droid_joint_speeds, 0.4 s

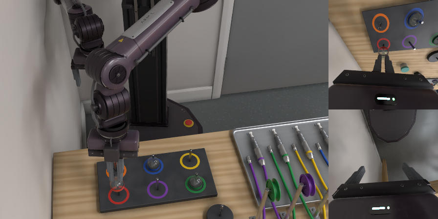R joints -24 10 -23 132 -3 -106 28, 284 -119 41, 0 0 -100, 0 100 0, 110. L joints 89 -8 -112 38 -66 5 140, 661 -7 102, 26 0 -97, 0 100 0, 9. Torso joints 768. Camera 1213 136 947, -67 -3 -74, -5 100 0

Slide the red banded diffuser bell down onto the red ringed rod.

[0.00, 0.00, 0.00, 0.00, 0.00, 0.00, 0.00, 0.00, -0.09, -0.05, -0.03, -0.11, 0.06, 0.00, -0.04, 0.94, 0.000]
